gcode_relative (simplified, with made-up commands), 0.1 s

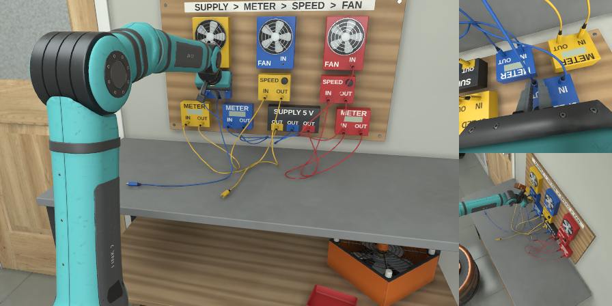R 833 274 210, 70 28 -65, -38 93 0, 12. Camera -182 -471 499, 76 53 -37, 57 -82 -2

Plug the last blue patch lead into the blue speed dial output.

G91 G1 X1.6 Y0.1 Z-0.1 A0.0 B0.0 C0.0 S0.3
